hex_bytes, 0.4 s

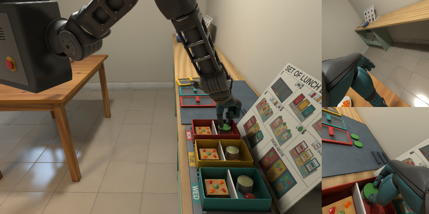R 226 435 732, -1 100 0, 77 0 64, 12, tips 15 28 124, 16 66 126, 7 44 74, -10 41 66. L -632 258 1333, 0 100 0, -49 0 -87, 96, tips 15 12 123, 21 -106 124, 4 -106 125, -13 -107 122. Base. Camera 495, -1 44 90, 100 3 0

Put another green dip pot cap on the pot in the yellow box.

7F980A74F800800800A347FF7457F67F48C17F3800800800800800800800800800800800800000800800800800800800800800800800800800800800800
